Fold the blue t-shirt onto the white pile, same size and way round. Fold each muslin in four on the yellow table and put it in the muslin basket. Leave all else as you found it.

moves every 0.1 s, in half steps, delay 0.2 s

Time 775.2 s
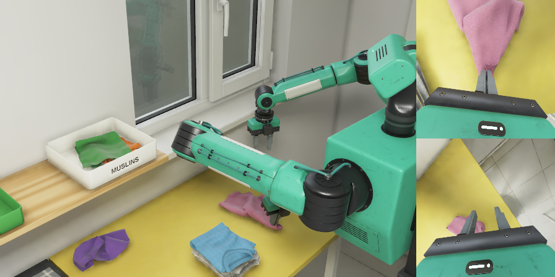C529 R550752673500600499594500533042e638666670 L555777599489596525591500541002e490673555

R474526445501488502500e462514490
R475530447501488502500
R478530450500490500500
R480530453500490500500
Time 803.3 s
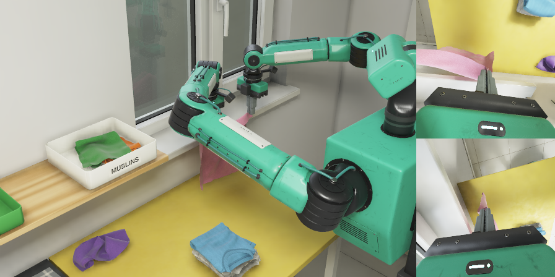C529 R539713677500600500567500426001e631648665 L500712642500600500426500433002e490650549

hold
hold
hold
hold
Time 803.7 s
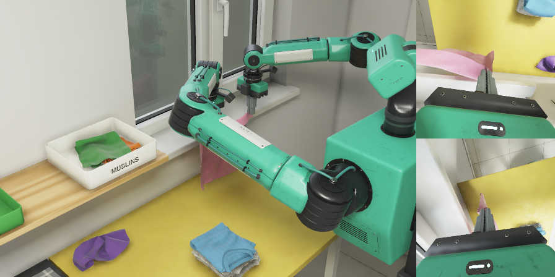C529 R539713677500600500567500426001e631648665 L500712642500600500426500433002e490650549

hold
hold
hold
hold
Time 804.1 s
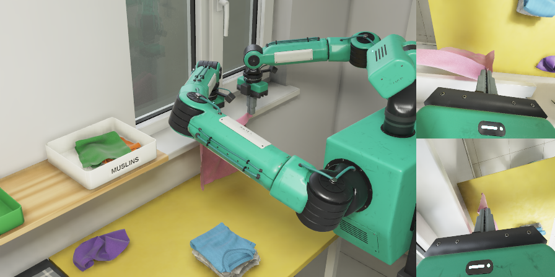C529 R539713677500600500567500426001e631648665 L500712642500600500426500433002e490650549

hold
hold
hold
hold
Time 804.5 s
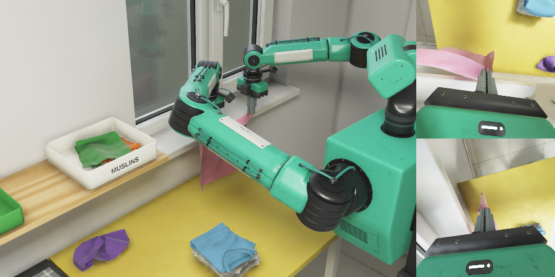C529 R539713677500600500567500426001e631648665 L500712642500600500426500433002e490650549

hold
hold
R492504498e482502495 L493504497
R484512499 L484512499
R482516498 L482518498
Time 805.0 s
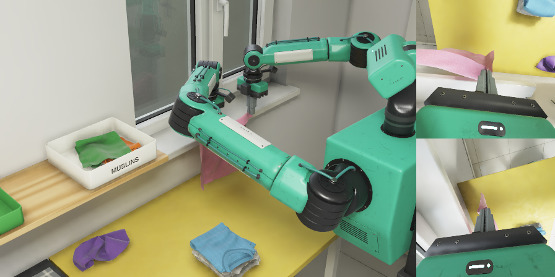C529 R539714677500600500567500426001e631648665 L499712642500600500426500433002e490650549

R484518499 L483520497
R489520498 L488520496
R495520496 L492520496
R501524494501500502500 L498524494501500502500
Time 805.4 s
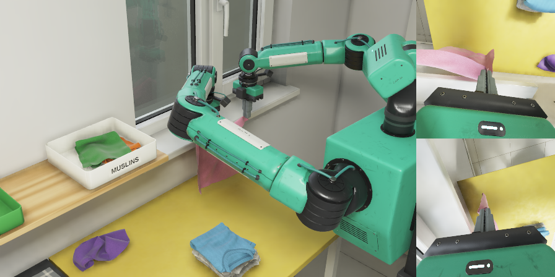C529 R535718677500600500567500426001e627649664 L495717642501600500426500433002e489652549

R507528493504500502500 L506528491502500503500
R512530489505500504500 L510530486504500502500
R513528487e508506504 L511530485504500502500e494508492
R515528483502500503500 L515528483504500502500
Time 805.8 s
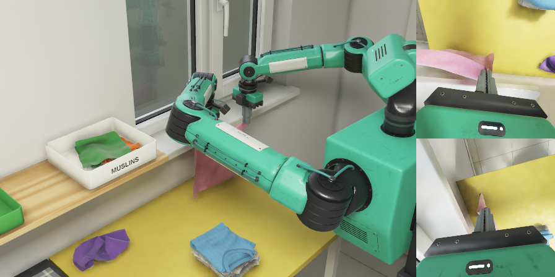C529 R535724677499600502567502426001e627652665 L496723641499600501426500433002e487655548

R516526484503500505500 L516526481502502503500
R520528484505500504500 L519528482502500503500
R522528483505500504500 L522528480505500504500
R524526481503500505500 L524526479505500504500
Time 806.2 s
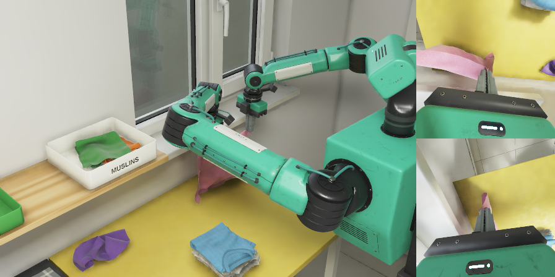C529 R538731674496600504567506426001e631653666 L498730638497600504426500433002e485656545

R524526479503500505500 L525526476504500502500
R524528479505500504500 L527528476504502502500
R524528479505500504500e512502504 L527528476504502502500e498504497
R524528479505500504500 L526528475502500503500
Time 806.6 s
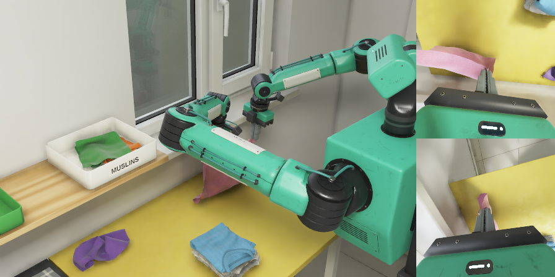C529 R543737669493599507567511427001e636654668 L504736633494600507426500433002e483657542

R524528479 L525528476502500503500
R526530477502500503500 L525530476504500502500
R525530476503500505500 L526532475504500502500
R526530475505500504500 L528532474502500503500
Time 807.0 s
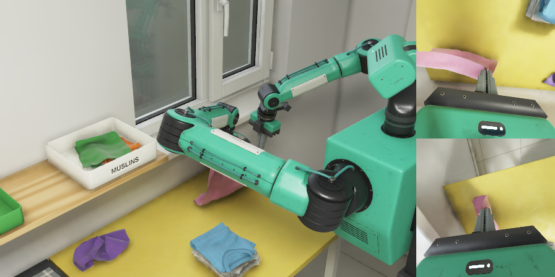C529 R548744665490599511567514427001e640655669 L509743628492599509426500433002e482658541

R526530475505500504500 L526530475502500503500
R525530476 L526528475504500502500
R525530476502500503500e504508502 L525530473504502502500e499508503
R526530475505502504500 L528530474505502504500
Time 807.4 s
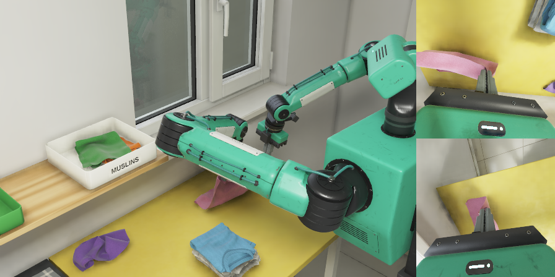C529 R554751660487598514566519428001e643657670 L515750623489599512426500433002e481660540

R526528475505502504500 L528528474
R528528474505500504500 L528528474502500503500
R526526475 L527526472502500503500
R528526474502500503500 L527526472504500502500
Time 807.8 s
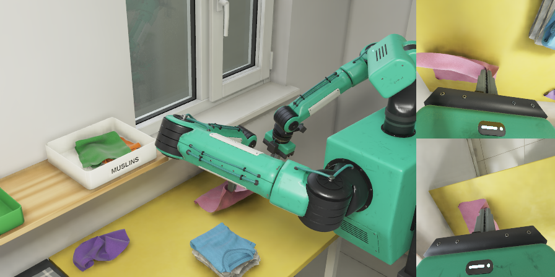C529 R559758655485597517565523428001e645659671 L521757618487598515426500433002e481662540

R528526474503500505500 L525526473504500502500
R528524474505500504500e511530505 L527524472504500502500e507510510
R526524475504500502500e516542506 L530524472502500503500e505510511
R526524475502500503500e515540504 L528524474502500503500e504516509
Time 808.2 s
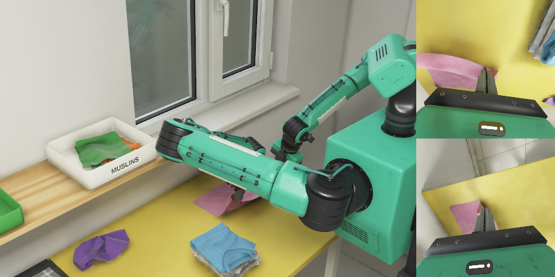C529 R565764650482596520565527429001e648663672 L526763612485597517426500433002e481665541

R528524474503500505500 L526524475504500502500
R525522473505500504500 L525522473504500502500
R525520473504500502500 L525520473
R526518475504500502500 L525520473502502503500
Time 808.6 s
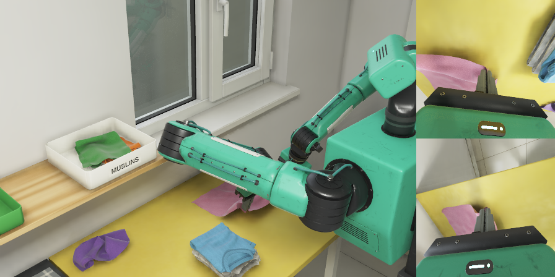C529 R571770644479595522564530429001e652670673 L532769607483597519426501432002e482667543

R525518476504500502500 L525518473
R525516476502500503500 L525514476504500502500
R523514477502500503500 L523514477
R522512475505500504500 L520514476502500503500
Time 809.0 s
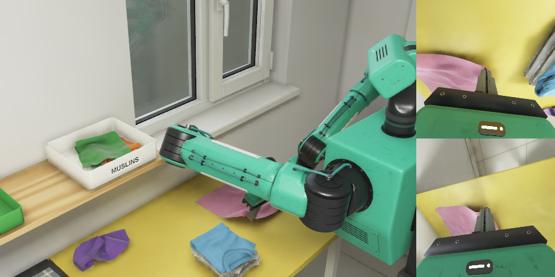C529 R576774639478594525563533430001e653675673 L537773601481596521426500433002e483671545

R520512476505500504500 L520512476502500503500
R521512478504500502500e512530499 L521510478504500502500
R520510479502500503500e520536498 L520508479
R518508480502500503500e518532498 L520508479501500502500
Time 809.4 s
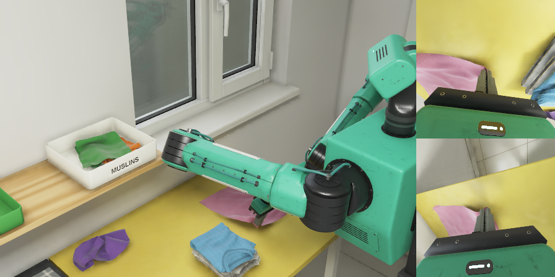C529 R581777634475593527562537431001e655680673 L542776597479595523426500433002e484675546

R516506481504500502500e506522498 L518508480502500503500
R516506481504500502500e502516499 L516508481
R513504484502500503500e501512497 L513506484
R509502489 L508502490501500502500
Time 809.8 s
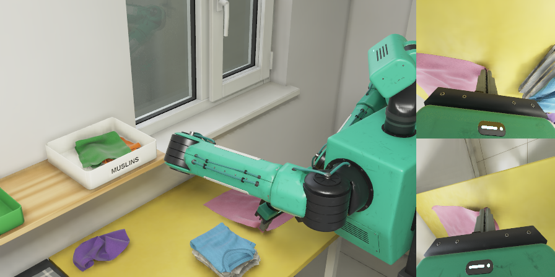C529 R585779630473592529562540432001e658686672 L546778593478594525426500433002e485678548

hold
hold
hold
hold
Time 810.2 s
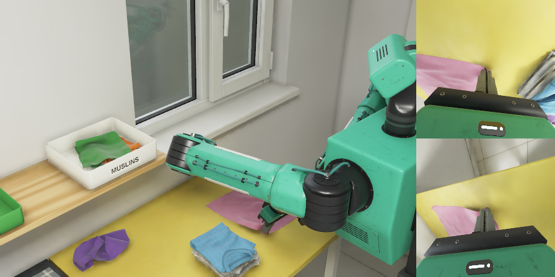C529 R587780629472591530561541432001e659688672 L547779591477594525426500433002e486680549

hold
R499498498500500500540 L501498497502500499540
R499498498500500500540 L501498497502500499540
R501498497502500499540 L501498497500500500538
R501498497502500499540
R501498497500500500540
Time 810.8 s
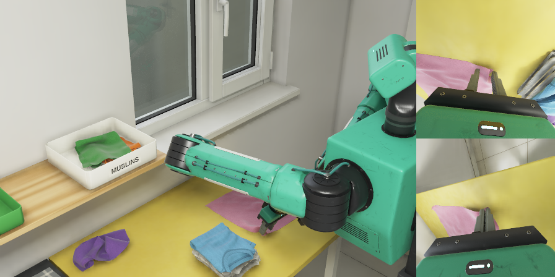C529 R586780629472591530561541432001e658688672 L547779591477594526426501433039e485680548

R501498497500500500537
hold
R502502496500500500500
hold
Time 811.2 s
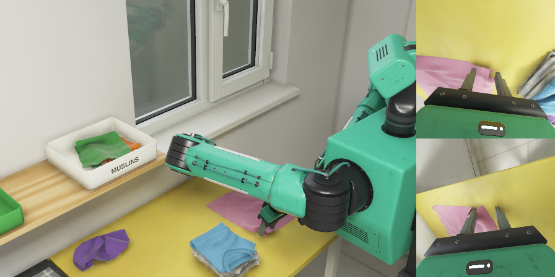C529 R586780629473591530561541432044e658688672 L547779591477594525426500433044e485680549

hold
R502500496
R506498491 L495490489
R513496487 L492478481499498498500
R513490484 L491472484498492494500
R511486485 L493468493497484492500
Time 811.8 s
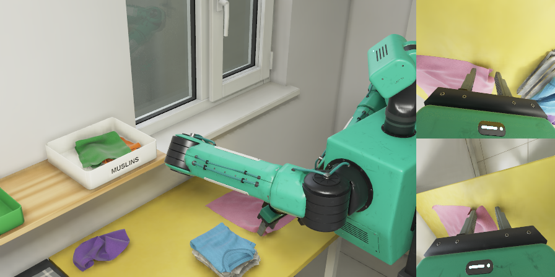C529 R587780628473591530561541432044e658688672 L547778590477594525426500433044e485679548

R506484491499500498500 L492468498495480489500
R503480498495500496500 L491466504495478486500
R500472500493500493500 L487470506495476486500
R498468501492500491500 L487476506497474488500e488484479
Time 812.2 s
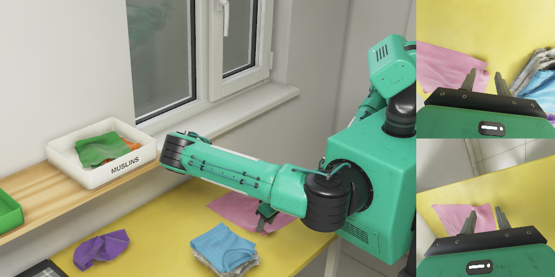C529 R589777626473592530562540432044e659688672 L545772589481596521433503425044e482675543

R498468504492500491500 L487484506498472489500
R497470507492500491500 L485488506499468491500
R495476506493500493500 L481490508500466493500
R490480507493500493500 L480490509498466494500
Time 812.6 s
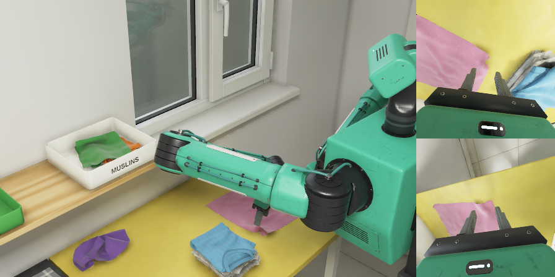C529 R589771627478595524564532430044e661681673 L542767590486598515450506414044e479672538

R486484512493500493500 L477492513498466494500
R481486515493500493500 L476492514500464493500
R478488517493500493500e488478501 L476494514500464493500e495508489
R474488523494500495500e484478499 L476494514500464493500e492506488
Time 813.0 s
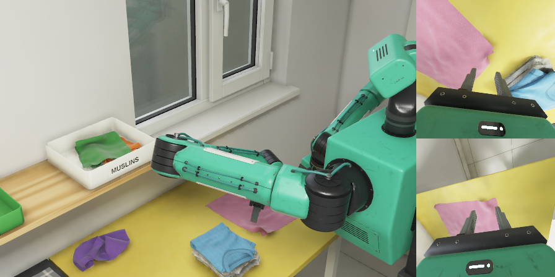C529 R587767629484597518565525428044e661676673 L538765593488599511474507404044e477673535

R473490524494500495500 L477496516500466493500e493506490
R473492524493500493500 L478494517500466493500e495508493
R474492525494500495500 L481496515500466493500e497504495
R477496523494500495500 L483498514500466493500e497508495
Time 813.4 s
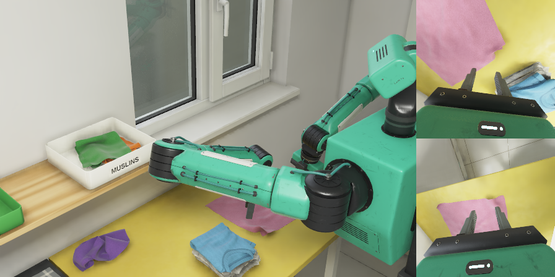C529 R581765634488598513566517427044e658672673 L532764597492599507502507400044e476675532

R478498520494500495500 L484498516499466496500
R481500518494500495500 L485502513498468497500
R482504517495500496500 L486506515498468497500
R484508516495500496500 L487508513498470497500
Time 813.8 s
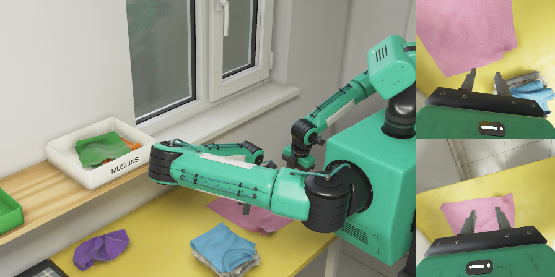C529 R576764639493599508567510426044e655671673 L528763601495600505528506404044e475676531

R486510515495500496500 L488510511498472497500
R487512513498500497500 L490510510501474497500
R489512512498500497500 L491510508501476497500
R489512512498500497500 L491512508498478497500
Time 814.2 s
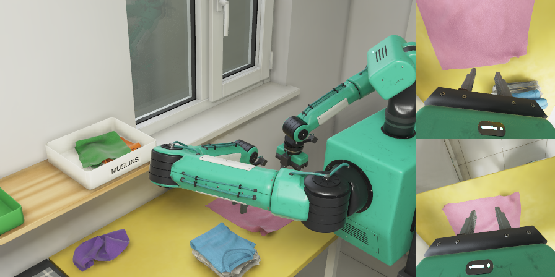C529 R572766643496600503567505426044e652672673 L525765604497600502550503413044e475679532

R490512510496500498500 L493512507498480497500
R493510507496500498500 L495508506499484498500
R495504503 L497504502500490500500
hold
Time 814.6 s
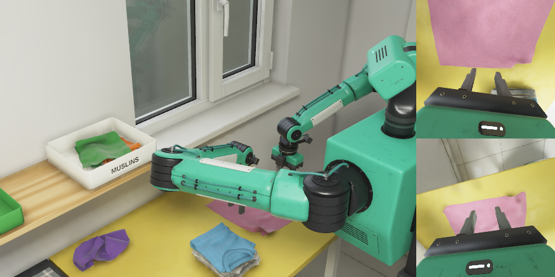C529 R569769646499600501567501426044e650674673 L523768606500600500564500423044e476682532

hold
hold
R502506499e493500500 L502504499
R502512499 L500510500
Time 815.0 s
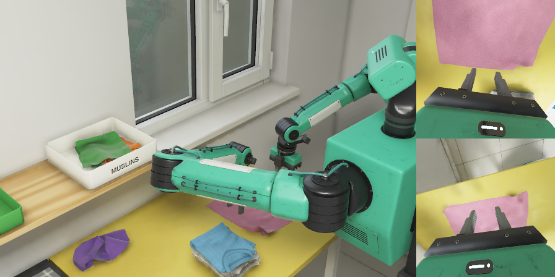C529 R569770647500600500567500426044e649675673 L523769607500600500567500426044e476682533

R502518499 L500518500
R503524498 L501524497
R501524497 L499524498
R501524497 L499526498
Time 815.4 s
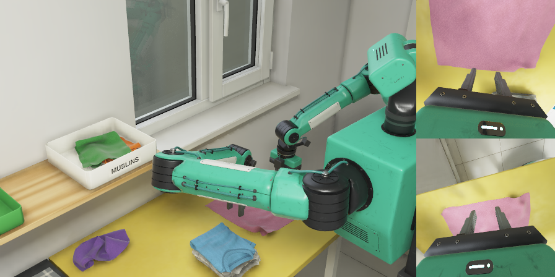C529 R569773647500600500567500426044e648675673 L523772607500600500567500426044e476683533

R502524496 L499526498
R503524498 L502522499
R502520499 L502518499
R502514499 L500514500
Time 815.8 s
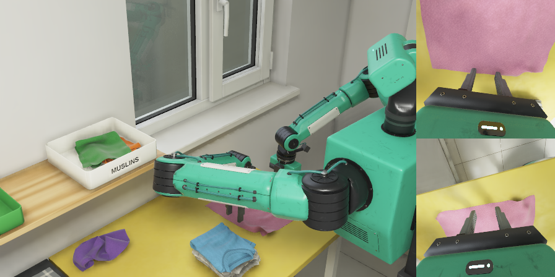C529 R569779647500600500567500426044e647679672 L522778607500600500567500426044e477687534

Le503498508
R501500497e492500498 L501500497
Re490492500
hold
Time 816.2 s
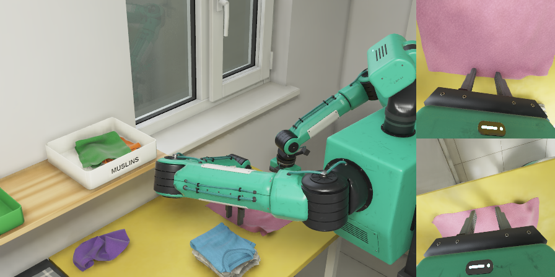C529 R569782647500600500567500426044e647681672 L522781607500600500567500426044e478688535

hold
hold
hold
L502498499
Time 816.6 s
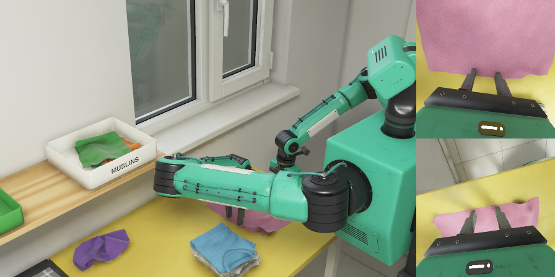C529 R569782647499600500567500426044e646680672 L522781607500600500567500426044e478688535

hold
L502500499
L502500499
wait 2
R502500499 L502500499
R502502499 L502504499
R501504497 L501506497
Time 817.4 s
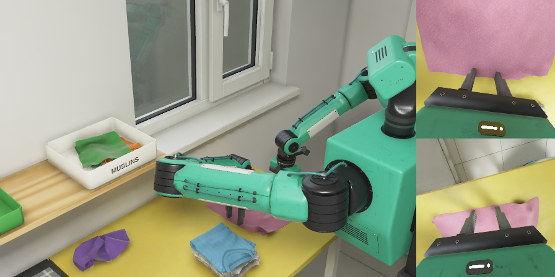C529 R569782647499600500567500426044e646680672 L522781607500600500567500426044e478688535

R499506498 L501504497
hold
R502502499500500500497
R502502499500500500496
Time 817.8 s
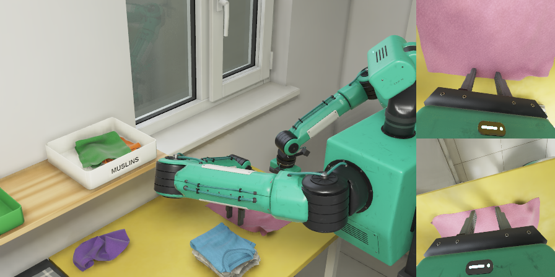C529 R569783647499600500567500426044e646680672 L523781607500600500567500426044e478689535

hold
R500502500500500500503
hold
R501502497
